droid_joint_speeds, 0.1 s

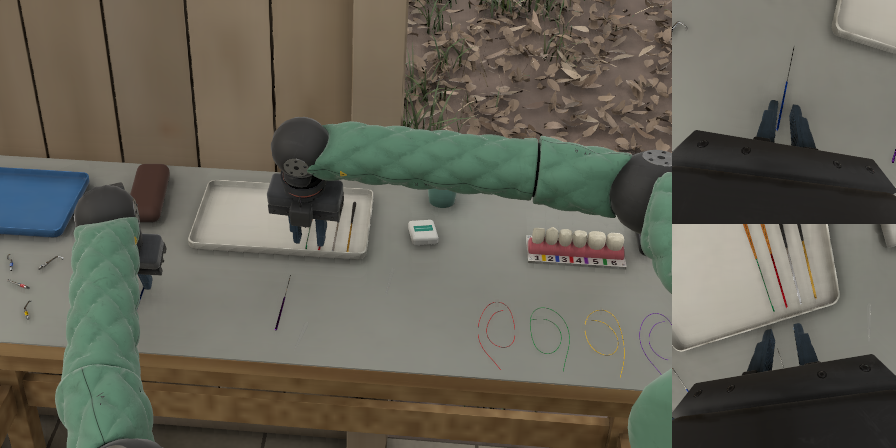R joints 80 51 -80 84 -112 91 92, 916 -462 58, 13 -22 -97, -87 -49 -1, 28. L joints 80 -5 -76 37 -101 65 -16, 1062 -224 38, 25 -36 -90, -82 -57 0, 18. Torso joints 572. Camera 27 538 1069, 51 -62 -59, -77 -64 0

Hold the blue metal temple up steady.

[-0.05, 0.00, 0.02, 0.44, 0.02, 0.21, 0.50, 0.75, 0.00, 0.00, 0.00, -0.01, 0.00, 0.00, -0.01, 0.83, 0.000]
